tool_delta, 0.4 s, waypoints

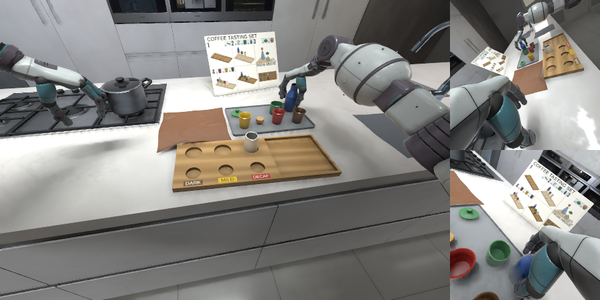R 307 374 779, 1 100 -1, -51 1 86, 67, tips 21 14 153, 30 102 155, 6 102 154. L -425 279 465, 0 100 0, -82 0 -58, 64, tips 22 -16 153, 30 -101 154, 6 -100 154. Base. Head 0 42. Camera 1358, 0 67 74, 100 0 0

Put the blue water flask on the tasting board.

R500500500500500500489t500506500i500494500m500494500 L500500500500500500501t500500500i500500500m500499500 B500500500
